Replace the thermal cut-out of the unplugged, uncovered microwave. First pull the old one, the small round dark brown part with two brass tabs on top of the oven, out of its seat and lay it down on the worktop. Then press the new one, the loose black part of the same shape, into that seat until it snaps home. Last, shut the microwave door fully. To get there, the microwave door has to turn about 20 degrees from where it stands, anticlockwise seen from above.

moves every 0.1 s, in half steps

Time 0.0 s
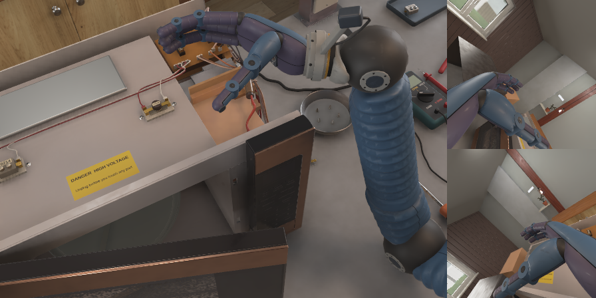C555 R483620366414498449449496586116t515473639i523611642m506611642r489611637e579738357 L468603263474491596597495526116t515527639i523389642m506389642r489389637e466711169

R502496496 L502496496
Re519498514
Re549488536
Re570480552
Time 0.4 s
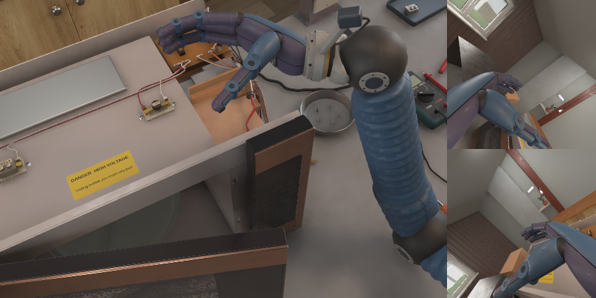C555 R483620366414498449449497586116t515473639i523611642m506611642r489611637e584737361 L468603263474491596597494526116t515527639i523389642m506389642r489389637e466711170

Re575474553
R502496496e574470551
Re572464548
Re571462543
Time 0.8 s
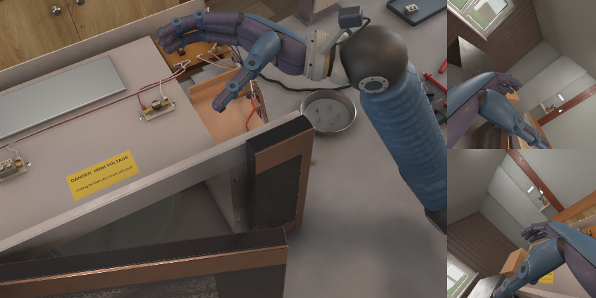C555 R483620366414498449449497586116t515473639i523611642m506611642r489612637e600730372 L468603263474491596597495526116t515527639i523389642m506389642r489389637e466711169

Re569458540
Re570452539
Re564454534
Re562450530
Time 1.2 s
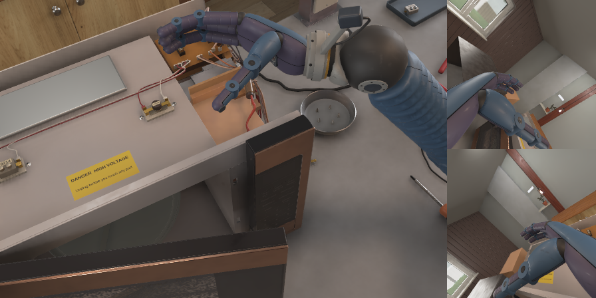C555 R483620366414498449449497586116t515473639i523611642m506611642r489612637e615719381 L468603263474491596597495526116t515527639i523389642m506389642r489389637e466711169

Re560448527
Re555448523 L501498494
Re550450519
Re549448518
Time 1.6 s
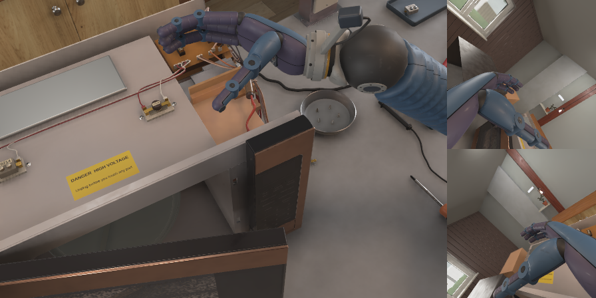C555 R483620366414498449449497586116t515473639i523611642m506611642r489612637e627708386 L468603263474491596597495526116t515527639i523389642m506389642r489389637e466711169

Re545448515
Re540450512
Re536452509
Re532452507
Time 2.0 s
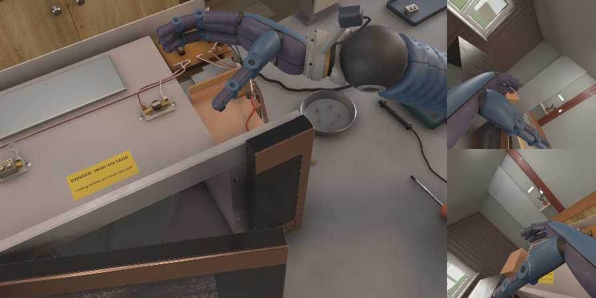C555 R483620366414498449449497586116t515473639i523611642m506611642r489612637e636696389 L468603263474491596597495526116t515527639i523389642m506389642r489389637e465711169

Re525466505
hold
hold
hold
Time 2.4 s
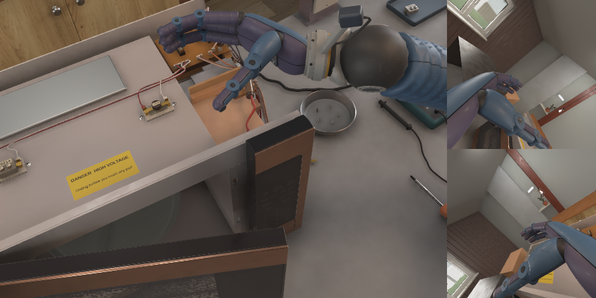C555 R483620366414498449449497586116t515473639i523611642m506611642r489612637e640691389 L468603263474491596597495526116t515527639i523389642m506389642r489389637e465711169

hold
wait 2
Ri498500500m499484499r500494501
Ri495500500m498455489r499466498
Ri493500500m500432458r500429469
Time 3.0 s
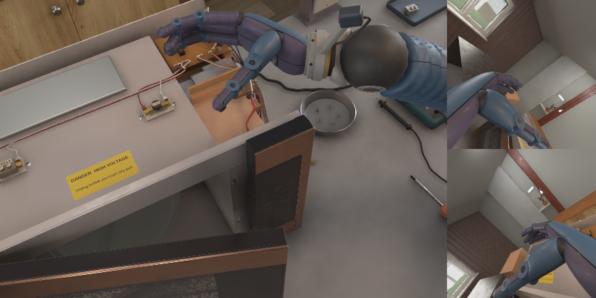C555 R483620366414498449449497586112t515473639i521611642m505588640r489598638e640692389 L468603263474491596597495526116t515527639i523389642m506389642r489389637e465711169

Rm502446443r502432441
Ri497500500m502475461r501465443
Rm501495486r501492469
Rm500499493r501499492
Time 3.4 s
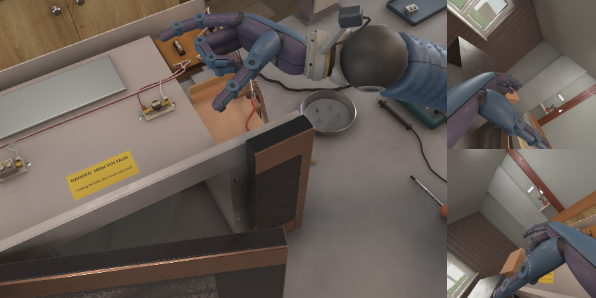C555 R483620366414498449449497586085t515473639i515611642m506535586r491532575e640692389 L468603263474491596597495526116t515527639i523389642m506389642r489389637e465711169

Rr501500495
R502498499t500503501i500497500
R501502504502500496500t500506502i500494500
R499510516504500492500t500509502i500491500
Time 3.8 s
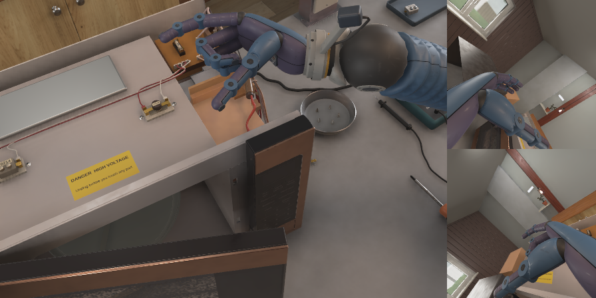C555 R483621366414499449449497586082t515474639i515609642m506534580r492532571e640691389 L468603263474491596597495526116t515527639i523389642m506389642r489389637e465711169

R496520529506502488500t500510502i500490500
R493532543510502483500t500509503i500490500
R494540558511502478500t500509502i500490500
R492548569514504474500t500511500i500490500
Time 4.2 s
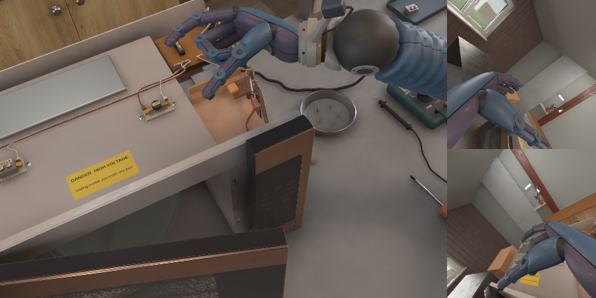C555 R481629377414513450449497586061t515489644i515594642m506534580r492532570e642689390 L468603263474491596597495526116t515527639i523389642m506389642r489389637e465711169

R488554574514504471500t500511499i500490500
R486554575516504470500t500503498i500489500e483488500
R488554574516504470500t500502500i500489500e483486500
R488556571516504470500t500505498i500489500
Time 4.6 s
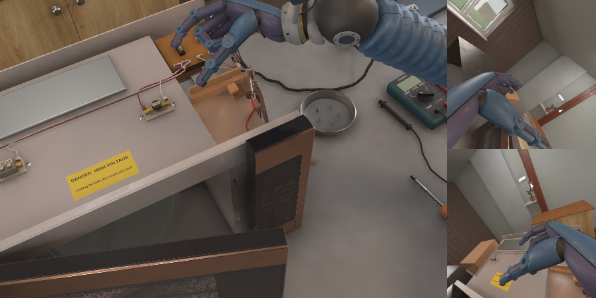C555 R479642394419536455451499587048t515494644i515580642m506534580r492532570e640687390 L468603263474491596597495526116t515527639i523389642m506389642r489389637e466711169

R484560565517504469500t500507499i500490500
R477560552517504469500t500506500i500490500
R473562535514506471500t500507501i500495500
R472560516514506474500t500509501i500495500
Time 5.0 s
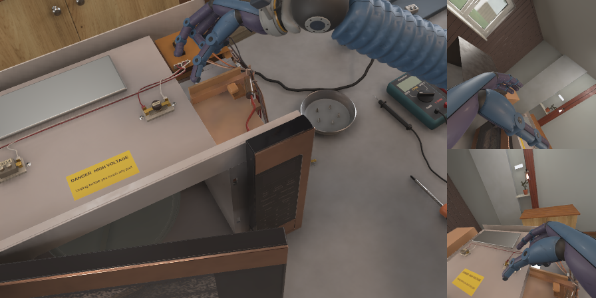C555 R475656406427556461453500588034t515502643i515568642m506535580r492532570e632686389 L468603263474491596596495526116t515527639i523389642m506389642r489389637e466711169

R475552503512504479500t499511501
R479538495509502484500t499512501i500498500
R485526493506502488500t499503501i500496499m500499499r500500499
R490516492t499500500i499500500m500499500r500499500
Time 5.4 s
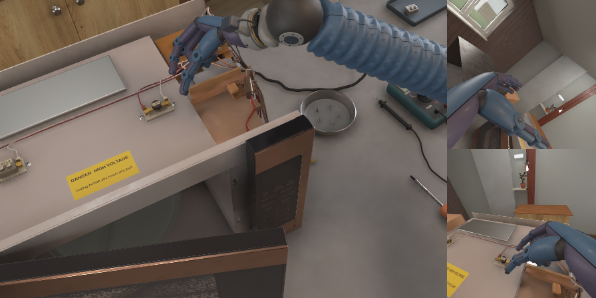C555 R470668407436569467455500589022t516513645i515564642m506536580r492532570e626686388 L468603263474491596597494526116t515527639i523389642m506389642r489389637e465711169

R494506492502500496500t499502500i500501500
R498500494r500500501
Rt499504500
Rt499504500
